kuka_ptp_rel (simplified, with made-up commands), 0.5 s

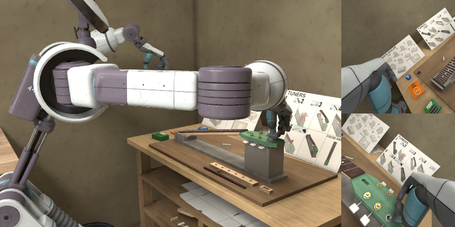R joints 120 59 -97 105 74 -51 28, 774 -241 168, -2 0 -100, 91 42 -1, 0, tips 24 44 133, 27 71 135, 9 54 84. L joints 114 97 -67 121 85 -72 26, 562 517 351, 0 0 -100, -100 0 0, 42, tips 22 -16 147, 21 -101 148, 9 -55 93. Torso joints 427. Base. Camera -19 -1274 566, 33 92 -23, 94 -35 -4

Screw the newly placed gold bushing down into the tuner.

R: PTP_REL {A1 0.47, A2 -6.28, A3 -0.67, A4 4.40, A5 -18.40, A6 -27.27, A7 53.12}
R: SET_middle({middle_x 0.1, middle_y 1.0, middle_z -3.6})
L: PTP_REL {A1 -0.05, A2 0.04, A3 -0.06, A4 -0.03, A5 0.01, A6 0.10, A7 -0.05}
